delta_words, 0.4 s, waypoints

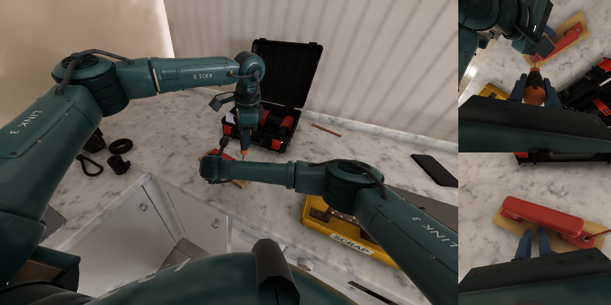R -34 482 437, 5 74 67, 100 2 -8, 14. L 49 324 408, 2 100 0, -4 0 100, 32. Base. Head 11 43. Camera 516, 0 68 73, 100 0 0

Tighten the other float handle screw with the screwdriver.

R down 6 near 1 tipnear 1 L down 5 cw 32 close 32 B500500500
